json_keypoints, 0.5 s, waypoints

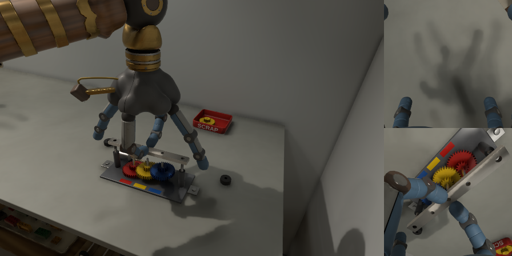R 501 -584 78, 0 1 -100, 100 0 0, 11, tips 0 -14 163, 126 0 172, 0 16 164, -126 0 172. L 516 76 134, -13 -71 -69, -94 -12 31, 195, tips 0 110 179, 110 0 179, 0 -110 179, -110 0 179. Base. Camera 142 -796 374, 82 26 -50, 34 -94 6
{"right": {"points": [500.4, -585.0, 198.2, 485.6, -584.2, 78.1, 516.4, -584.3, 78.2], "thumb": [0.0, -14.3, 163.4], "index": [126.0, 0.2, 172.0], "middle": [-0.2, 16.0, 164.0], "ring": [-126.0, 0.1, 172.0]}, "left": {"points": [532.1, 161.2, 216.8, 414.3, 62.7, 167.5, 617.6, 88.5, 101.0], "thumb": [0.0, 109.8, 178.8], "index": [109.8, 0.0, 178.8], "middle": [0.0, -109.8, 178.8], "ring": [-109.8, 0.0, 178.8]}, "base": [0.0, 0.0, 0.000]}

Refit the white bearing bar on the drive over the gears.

{"right": {"points": [498.7, -585.5, 194.2, 489.1, -585.0, 74.1, 509.1, -584.8, 74.2], "thumb": [0.0, -1.8, 153.0], "index": [117.8, 0.2, 175.7], "middle": [-0.2, -4.5, 147.6], "ring": [-117.3, 0.1, 176.1]}, "left": {"points": [531.6, 161.4, 217.0, 413.9, 62.8, 167.7, 617.2, 88.6, 101.3]}, "base": [-0.1, -0.1, 0.000]}
